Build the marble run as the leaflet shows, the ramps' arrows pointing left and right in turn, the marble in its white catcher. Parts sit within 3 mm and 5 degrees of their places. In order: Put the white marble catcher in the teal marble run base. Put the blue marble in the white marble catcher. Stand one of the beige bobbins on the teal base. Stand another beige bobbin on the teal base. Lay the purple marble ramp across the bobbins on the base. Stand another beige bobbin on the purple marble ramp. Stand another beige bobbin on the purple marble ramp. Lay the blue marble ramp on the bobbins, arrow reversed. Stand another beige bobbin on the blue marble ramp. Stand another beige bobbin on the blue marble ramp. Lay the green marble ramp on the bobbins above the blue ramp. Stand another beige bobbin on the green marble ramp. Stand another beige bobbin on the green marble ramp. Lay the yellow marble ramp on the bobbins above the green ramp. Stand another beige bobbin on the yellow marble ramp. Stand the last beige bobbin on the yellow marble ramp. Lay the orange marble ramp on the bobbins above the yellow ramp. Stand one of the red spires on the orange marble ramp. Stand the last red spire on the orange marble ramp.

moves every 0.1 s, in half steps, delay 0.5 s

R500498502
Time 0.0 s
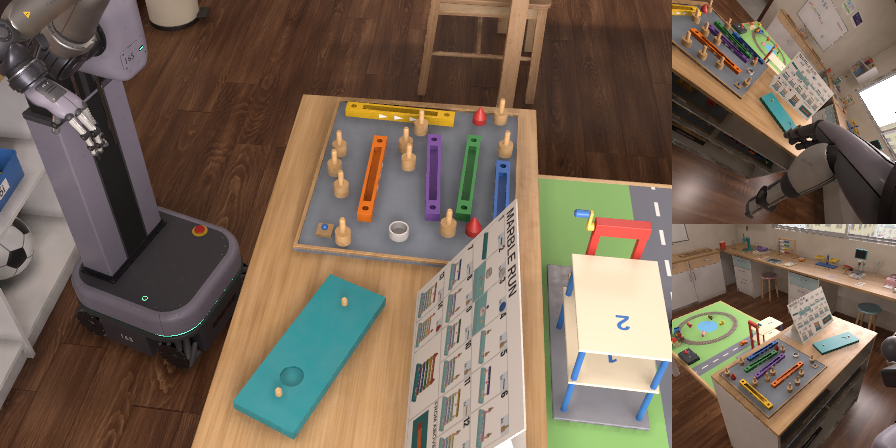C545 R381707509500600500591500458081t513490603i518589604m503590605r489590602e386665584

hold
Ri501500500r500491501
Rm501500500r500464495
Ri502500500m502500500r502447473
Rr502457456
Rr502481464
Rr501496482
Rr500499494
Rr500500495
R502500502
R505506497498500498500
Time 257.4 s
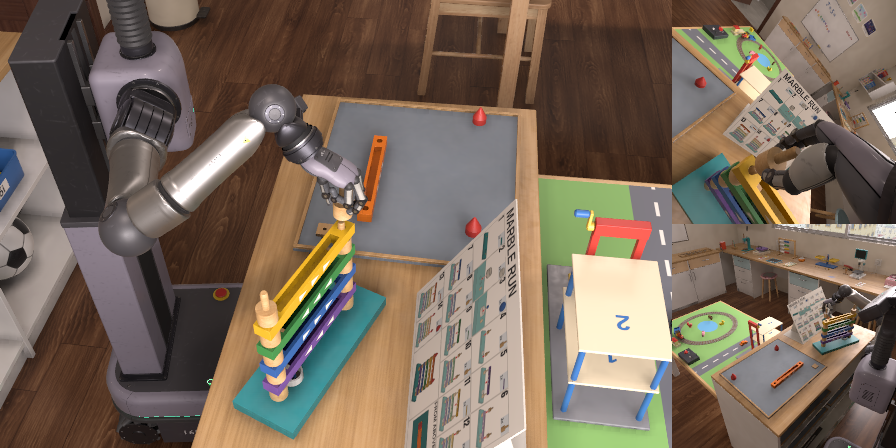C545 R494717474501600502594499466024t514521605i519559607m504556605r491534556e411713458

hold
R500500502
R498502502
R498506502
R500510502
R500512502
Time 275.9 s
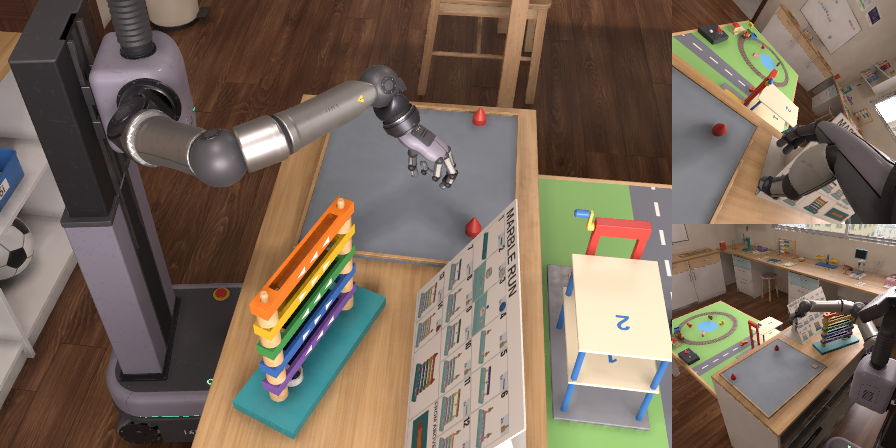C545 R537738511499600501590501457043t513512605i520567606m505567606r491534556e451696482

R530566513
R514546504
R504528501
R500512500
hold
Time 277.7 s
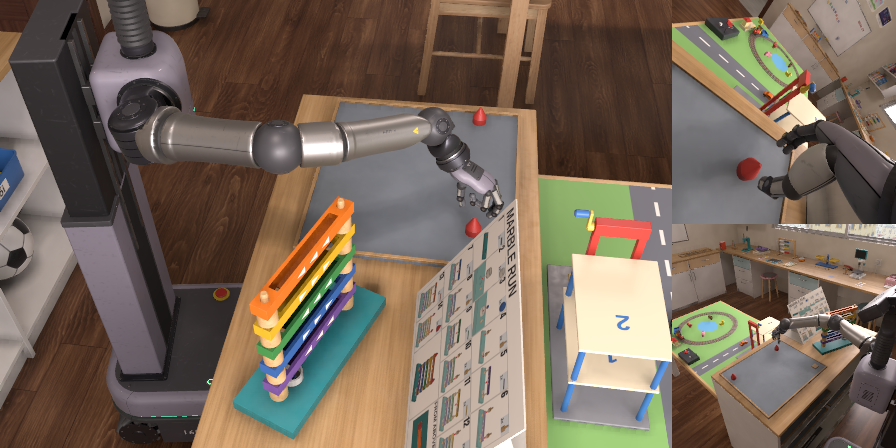C545 R558765521499600500591500458043t513512605i520567606m505567606r491534556e467710502

R497548504
R498528502
hold
hold
R498498502
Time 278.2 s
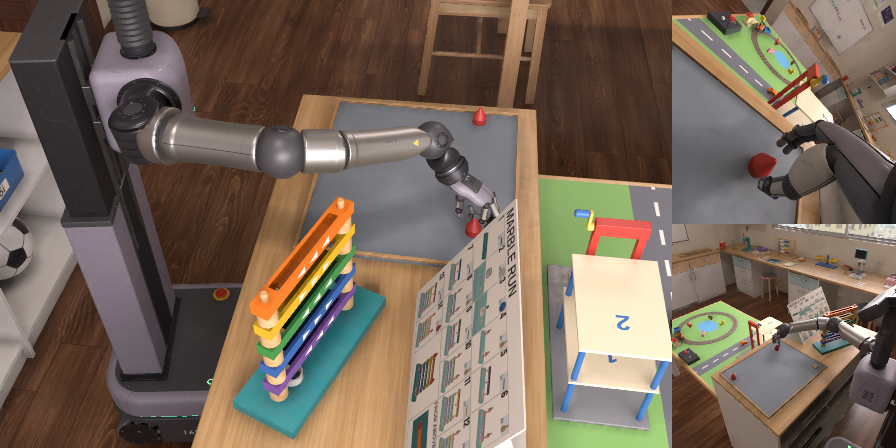C545 R558777521499600500591500458043t513512605i520567606m505567606r491534556e468715503

hold
Rt501507500i498494500m498495500
Rt501512500i498492500m498491500
Rt501511500i498492500m499491500
Ri499492500m500491500
Rt501507499i499492499
Rt501510498i500491499m500494499
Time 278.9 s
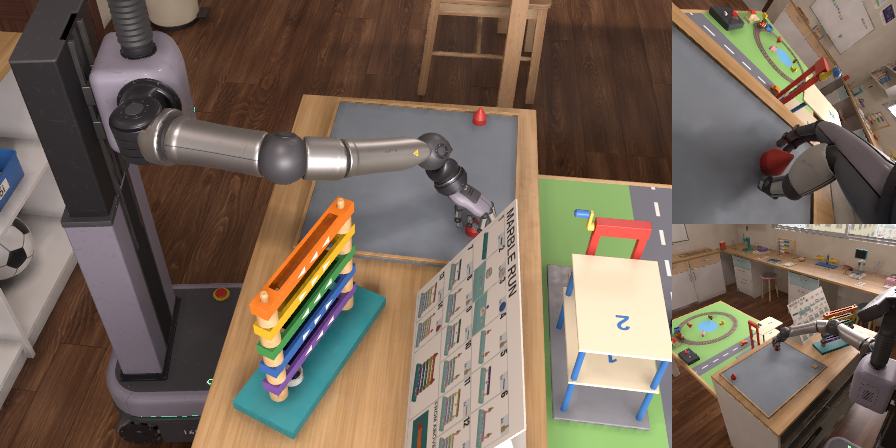C545 R558781521499600500591500458041t513513605i520566606m504566606r491534556e468717504

Rt502514497i500491499m500492498
Rt501516496m500491496
Rt501517496m501491496
Rt501519495i499491498m501492496
hold
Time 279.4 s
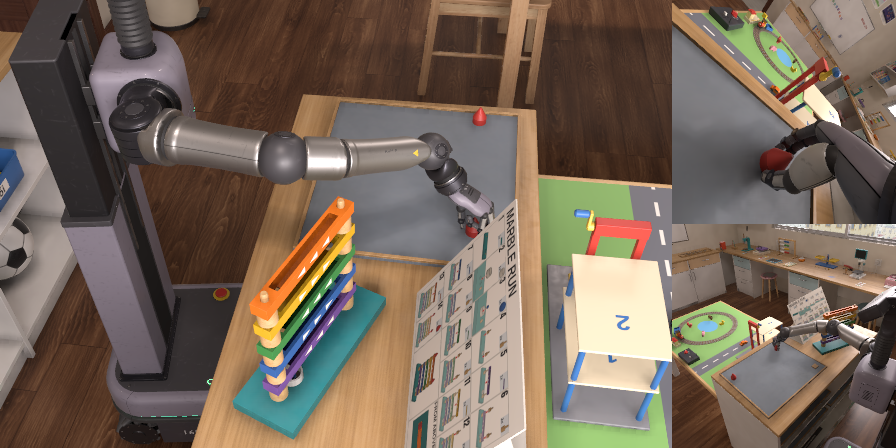C545 R558780521499600500591500458025t514520605i518559606m503556606r491534556e468717504

hold
R498482502
R498460502
R498430500
R492408497
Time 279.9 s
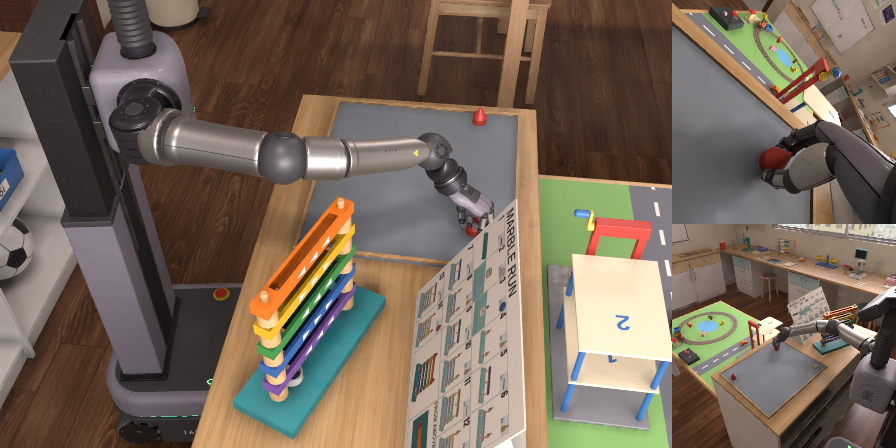C545 R558780521500600500591500458023t514521605i518559607m503554605r491534556e468717503

R475390480e471448455
R454382458500498500500
R433382435
R420386420500498500500
R412392415500498500500
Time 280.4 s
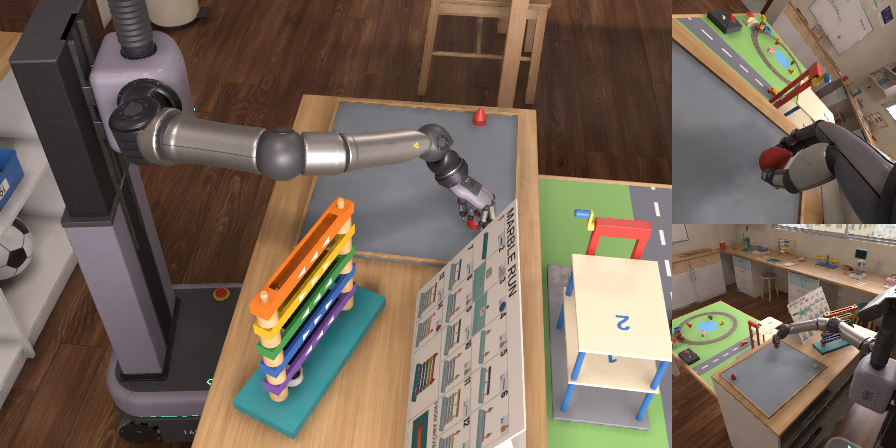C545 R558771521500600500591500458023t514521605i518559607m503554605r491534556e467712502

R411394413
R409396413500498500500e409482421
R409396411500498502500e410496429
R407400408
R406404406500498502500
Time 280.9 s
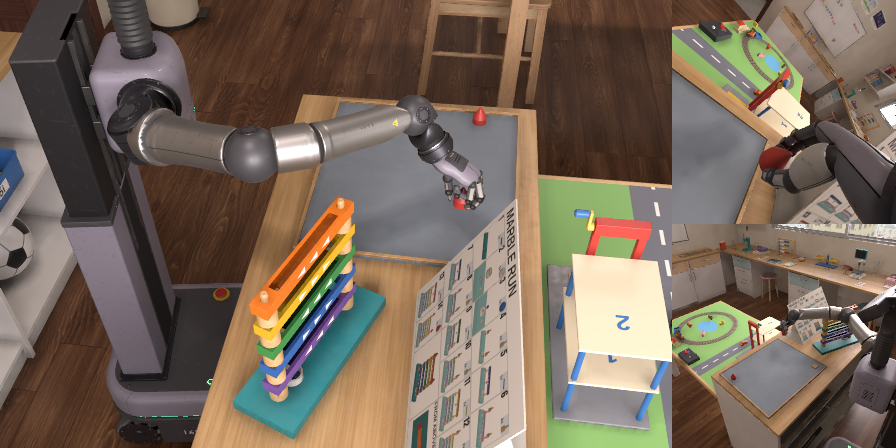C545 R545746507500600500591500460023t514521605i518559607m503554605r491534556e454700484

R402410403500496502500
R400414401
R397422398
R395430396500498500500
R393440394
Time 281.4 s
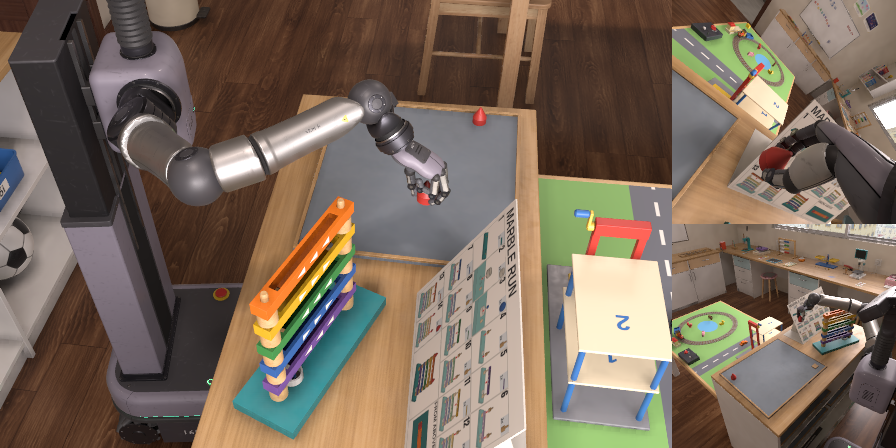C545 R525725487500600500592500461023t514521605i518559607m503554605r491534556e435698469

R392448392500498502500
R390458387500498502500
R388466387500496502500
R388474387
R392478390
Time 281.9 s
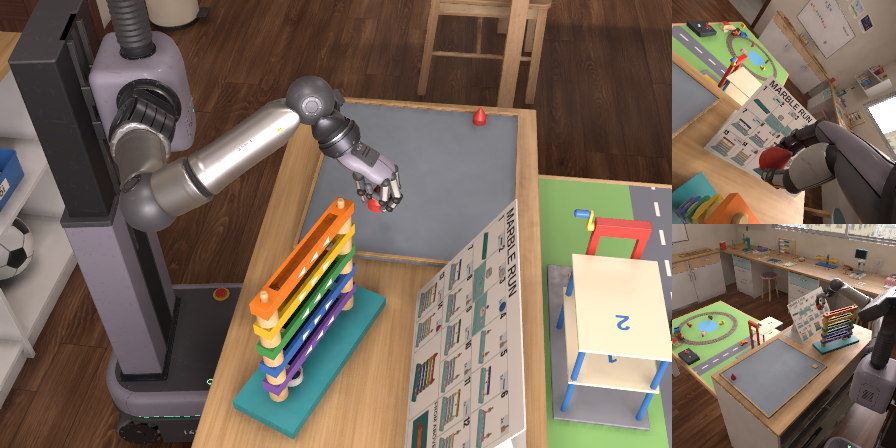C545 R503708465501600500593499463023t514521605i518559607m503554605r491534556e418704461

R402484401500498502500
R416492416
R435504435
R455514454
R474524474498500500500
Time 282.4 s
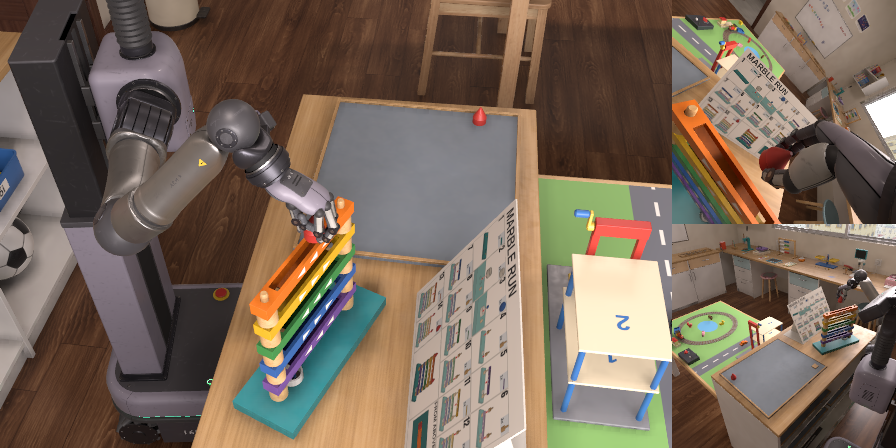C545 R479701440501600500594500465023t514521605i518559607m503554605r491534556e409712458

R489526490
R496520499
R500510502
hold
hold
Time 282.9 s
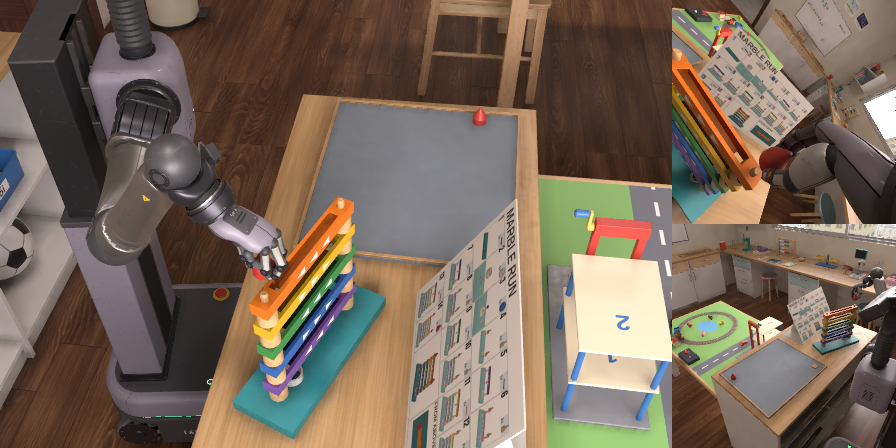C545 R466702426500600501594500466023t514521605i518559607m503554605r491534556e406717457

hold
hold
R502498502
R504498503
R503500505
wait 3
